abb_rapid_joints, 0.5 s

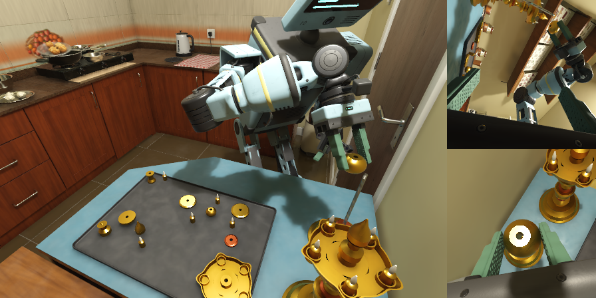R joints 115 46 -64 108 -120 93 58, 608 -244 289, 64 -3 -77, -6 -100 -1, 48. L joints 9 10 -31 130 -103 25 -154, 348 -37 121, 54 -82 21, 2 26 96, 110. Torso joints 379. Base. Camera 858 -633 578, -77 31 -56, 38 93 -1
T_ROB_R: MoveAbsJ [115.5,46.3,-64.0,108.5,-120.2,93.1,57.9], vmax, fine, tool0;
T_ROB_R: g_MoveTo 47.9;
T_ROB_L: MoveAbsJ [9.1,9.6,-31.2,130.2,-103.0,25.0,-153.8], vmax, fine, tool0;
T_ROB_L: g_MoveTo 110.0;
Set_torso [378.6];
Set_base [0.0,0.0,0.0];

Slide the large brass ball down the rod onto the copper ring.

T_ROB_R: MoveAbsJ [116.8,40.5,-66.9,105.2,-122.5,93.0,61.2], vmax, fine, tool0;
T_ROB_R: g_MoveTo 38.0;
T_ROB_L: MoveAbsJ [9.2,9.4,-31.1,130.6,-103.6,25.3,-153.1], vmax, fine, tool0;
Set_torso [376.9];
Set_base [-0.1,0.0,0.0];
